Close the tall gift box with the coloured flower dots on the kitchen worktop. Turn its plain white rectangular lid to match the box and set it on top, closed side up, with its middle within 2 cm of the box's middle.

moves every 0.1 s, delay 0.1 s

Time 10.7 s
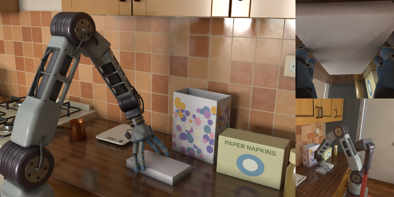C515 R503644541536589471563500577126t518426647i518574647m482574647r482426647e441517510

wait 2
Rt500503500i500497500m500497500r500503500
Rt500505500i500495500m500495500r500505500
Ri500495500
Rt500504500i500496500m500496500r500504500
Rt500503500i500495500m500496500r500504500
Ri500498500m500496500r500504500
Rt500500501m500499500r500501500
Rt500504502i500493502m500493502r500507502
Rt500508502i500486503m500487503r500513503
Rt500510502i500484503m500485503r500515503
R500496501
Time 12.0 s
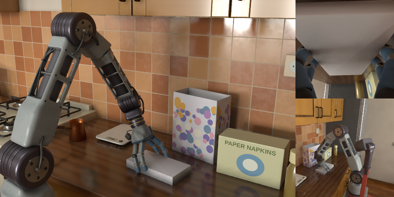C515 R503644541536589471563500577116t518434647i518566647m482565647r482435647e441517510

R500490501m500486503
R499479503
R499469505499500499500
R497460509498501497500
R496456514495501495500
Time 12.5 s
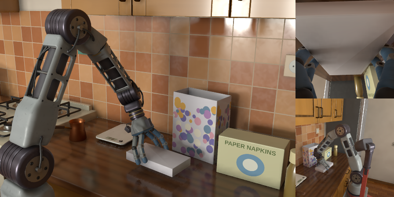C515 R503632543538588470563499577115t518434647i518566647m482565647r482435647e436513506

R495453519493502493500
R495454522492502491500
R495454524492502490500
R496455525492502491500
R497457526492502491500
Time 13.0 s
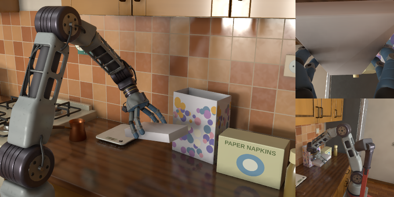C515 R501611552547578459565500576115t518434647i518566647m482565647r482435647e430512507

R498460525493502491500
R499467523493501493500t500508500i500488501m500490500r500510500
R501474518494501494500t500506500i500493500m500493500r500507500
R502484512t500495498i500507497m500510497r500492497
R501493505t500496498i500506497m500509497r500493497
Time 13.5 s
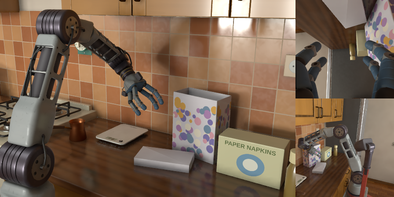C515 R501593563555567450567500574090t518444648i518550649m482550649r482450649e429515515

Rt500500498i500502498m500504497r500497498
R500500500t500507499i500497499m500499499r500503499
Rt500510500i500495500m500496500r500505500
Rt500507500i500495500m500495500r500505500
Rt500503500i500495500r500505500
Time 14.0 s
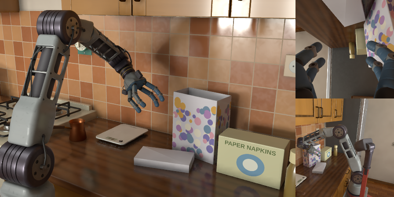C515 R501593564555567450567500574083t518451647i518550646m482553647r482450647e429515515

Rt500494500i500506500m500503500r500495500
Rt500490500i500511500m500508500r500490500
Rt500488500i500514500m500511500r500487500
Rt500488500i500512500m500511500r500488500
Rt500488500i500512500m500511500r500488500
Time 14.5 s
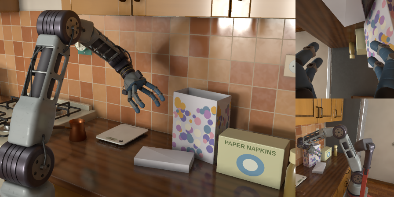C515 R501593563555567450567500574109t518437647i518562647m482562647r482438647e429515515

Rt500491500i500511500m500511500r500489500
Rt500493500i500508500m500508500r500492500
hold
hold
hold
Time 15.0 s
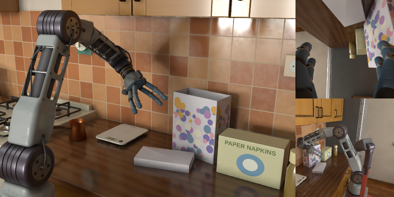C515 R501593563555567450567500574126t518426647i518574647m482574647r482426647e429515515

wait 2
R499508498501498502500
R498516496503496503500
R497524493505492506500
R496527493507488509500
R497530492507486511500
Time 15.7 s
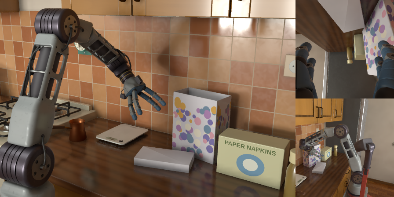C515 R500601562554574460559500581126t518426647i518574647m482574647r482426647e428513510

R498531492507486511500
R499532492507485512500
R500531493507485513500
R502528494506487512500
R504525495504489510500
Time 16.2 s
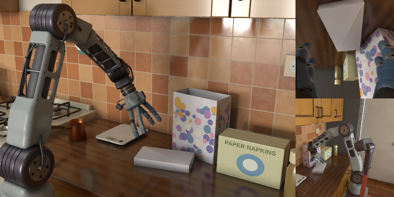C515 R499617559545587481538500593126t518426647i518574647m482574647r482426647e428510503

R505520496503492507500
R505517497501495504500
R503510498501498502500
R501504499
hold
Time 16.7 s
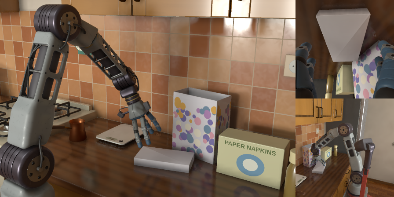C515 R501624557540591488530500595126t518426647i518574647m482574647r482426647e431511502

hold
hold
R503508499
R507517497500499501500
R510525496
R511526496
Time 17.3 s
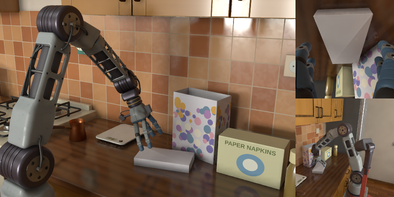C515 R503629556540591488529500596126t518426647i518574647m482574647r482426647e434512505

R510525497
R509521496
R508519497
R509519498
R508517498
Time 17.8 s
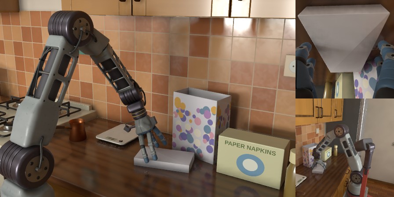C515 R508641555540591488530500596126t518426647i518574647m482574647r482426647e440516510

R506513498
R503507498
R501503500
hold
hold
Rt500504500i500496500m500496500r500504500
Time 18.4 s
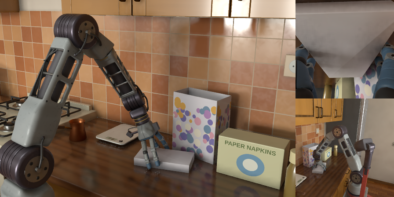C515 R510644554540591488529500596126t518428647i518571647m482571647r482429647e443518512

Rt500505500i500495500m500495500r500505500
Ri500496500
Rt500504500i500496500m500496500r500504500
Ri500496500m500496500r500504500
Rt500501500i500501500m500496500r500504500
Ri500498500m500499500r500501500
Rt500504501i500492502m500493502r500506502
Rt500508502i500485503m500487503r500512503
Rt500510502i500485503m500485503r500515503
R500496500
R499488499t500508502
R496477499499500499500
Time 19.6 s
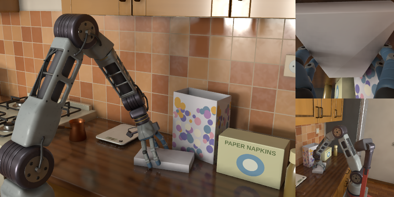C515 R509643554540591488529500596115t518434647i518565647m482565647r482435647e442517511

R491467498499501499500
R484459497499504496500
R478455496497507492500
R474453499496510489500
R476452504495511488500
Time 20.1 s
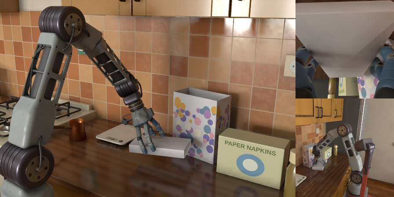C515 R502625553546587482535500594116t518434647i518565647m482565647r482435647e429510502

R482450509494512487500
R490450515493512488500
R498452520493512488500
R504457523493511489500
R508464522494509491500
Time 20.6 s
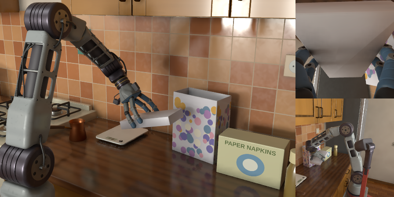C515 R497600559557574464554500584116t518434647i518565647m482565647r482435647e425511506

R509472519495507493500
R507482513496505495500
R503492506
R501498501
hold
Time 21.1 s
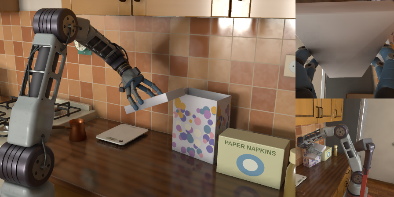C515 R499589566559566454561500579116t518434647i518565647m482565647r482435647e427514513

hold
R501493508500501499500
R503486517
R507480527499502498500
R512478532498503497500
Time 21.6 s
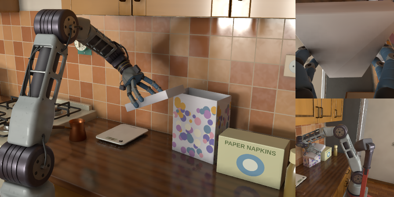C515 R500586570559565453562500578116t518434647i518565647m482565647r482435647e428516517

R520480534497504496500
R527482530497504496500
R535485523497503496500
R539486516497503496500
R542487509498502497500
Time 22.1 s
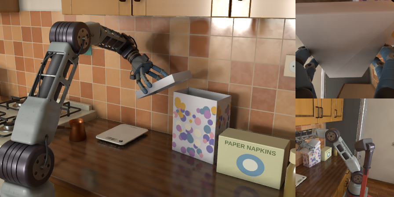C515 R511577583560560447566500575116t518434647i518565647m482565647r482435647e435525530

R543487505499501498500
R543484501
R543485501
R539485499
R534488498
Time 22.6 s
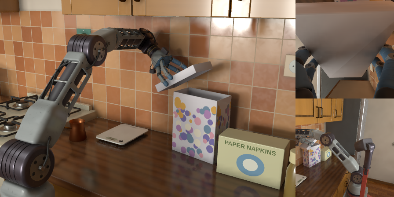C515 R534569585560558445568499573116t518434647i518565647m482565647r482435647e450539539

R526490498
R519493498
R509496500
hold
R500500500
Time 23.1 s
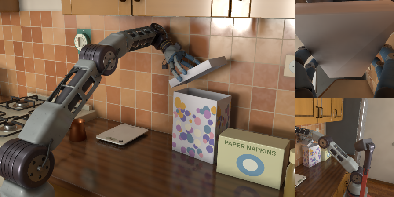C515 R544565585560558445568499573116t518434647i518565647m482565647r482435647e455545541

hold
hold
R500505499500500501500
R501511498501500502500
R503517496503500504500
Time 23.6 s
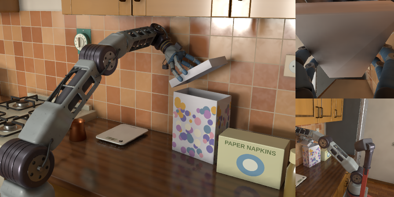C515 R544567584560558445568500573116t518434647i518565647m482565647r482435647e455544540

R504518496505500506500
R504515496506500507500
R504512496507500507500
R504509495507500507500
R505508496507500507500
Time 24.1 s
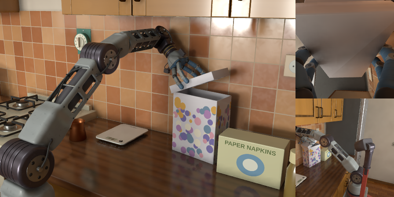C515 R546574582553569451568500573116t518434647i518565647m482565647r482435647e457542537

R504507497507500507500
R504507496507500507500
R504507496506500507500
R504508497506500507500
R504510497506500507500
